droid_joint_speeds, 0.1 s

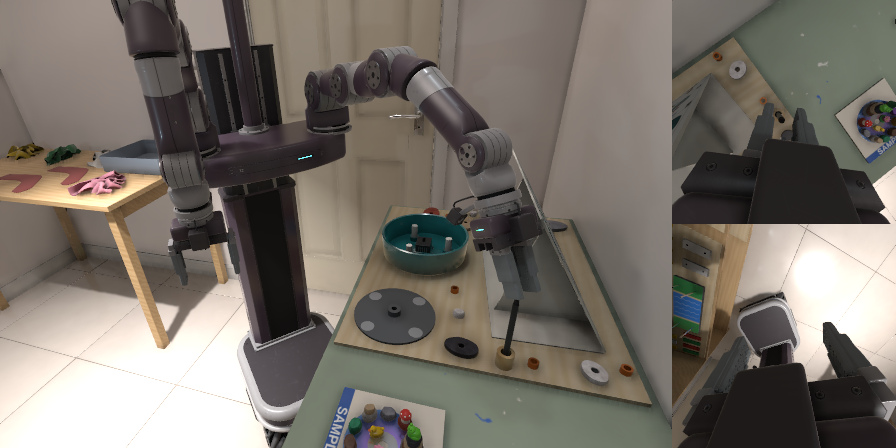R joints 10 22 33 116 0 9 0, 346 -237 935, 0 0 -100, -17 -98 0, 94. L joints 0 79 -13 53 1 32 -1, 741 185 983, 50 -1 -87, -2 -100 0, 26. Torso joints 788. Base. Camera 1044 -270 1367, -80 37 -47, 45 89 -6

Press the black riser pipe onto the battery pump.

[0.00, 0.00, 0.00, 0.00, 0.00, 0.00, 0.00, 0.00, 0.00, 0.02, 0.01, -0.02, 0.00, -0.01, 0.00, 0.72, 0.000, 0.000, 0.000, 0.00]
